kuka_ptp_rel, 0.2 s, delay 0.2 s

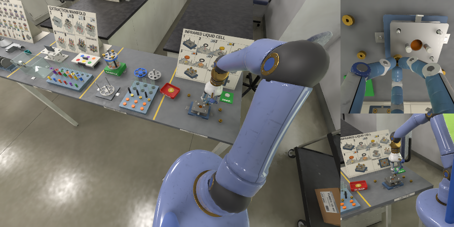R joints 10 30 19 105 -12 47 -39, 509 34 82, 0 0 -100, 59 80 0, 5, tips 0 -11 146, 9 5 146, -9 5 147. Torso joints 528. Base. Camera 8 164 702, 52 10 -85, 18 -98 0

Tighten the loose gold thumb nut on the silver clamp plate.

PTP_REL {A1 4.48, A2 1.07, A3 5.86, A4 0.31, A5 -4.37, A6 0.44, A7 -22.25}
GRIP(5.2)
